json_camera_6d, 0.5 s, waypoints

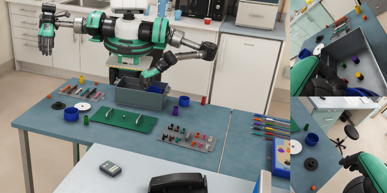R -504 -252 1849, -5 89 45, 7 45 -89, 96, tips 15 -12 123, 21 106 124, 4 106 125, -13 107 122, -28 104 102. L 2 -50 1904, -14 88 46, 99 12 7, 0, tips 15 -38 124, 23 -48 125, 6 -49 125, -10 -43 56, -22 -42 51. Base. Camera 1750, 6 -89 -45
{"right": {"position": [-0.504, -0.252, 1.849], "rotation": [0.996, 0.015, 0.088, 0.071, 0.453, -0.889], "gripper": 0.096, "thumb": [0.015, -0.012, 0.123], "index": [0.021, 0.106, 0.124], "middle": [0.004, 0.106, 0.125], "ring": [-0.013, 0.107, 0.122], "little": [-0.028, 0.104, 0.102]}, "left": {"position": [0.002, -0.050, 1.904], "rotation": [-0.008, -0.462, 0.887, 0.990, 0.120, 0.071], "gripper": 0.000, "thumb": [0.015, -0.038, 0.124], "index": [0.023, -0.048, 0.125], "middle": [0.006, -0.049, 0.125], "ring": [-0.010, -0.043, 0.056], "little": [-0.022, -0.042, 0.051]}, "base": [0.000, 0.000, 0.000]}

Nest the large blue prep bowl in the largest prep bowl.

{"right": {"position": [-0.504, -0.252, 1.849], "rotation": [0.996, 0.015, 0.087, 0.071, 0.453, -0.889], "gripper": 0.096, "thumb": [0.015, -0.012, 0.123], "index": [0.021, 0.106, 0.124], "middle": [0.004, 0.106, 0.125], "ring": [-0.013, 0.107, 0.122], "little": [-0.028, 0.104, 0.102]}, "left": {"position": [0.000, -0.025, 1.916], "rotation": [-0.008, -0.465, 0.885, 0.990, 0.123, 0.074], "gripper": 0.000, "thumb": [0.016, -0.056, 0.117], "index": [0.022, -0.042, 0.122], "middle": [0.006, -0.041, 0.121], "ring": [-0.010, -0.043, 0.056], "little": [-0.021, -0.041, 0.052]}, "base": [0.000, 0.000, 0.000]}
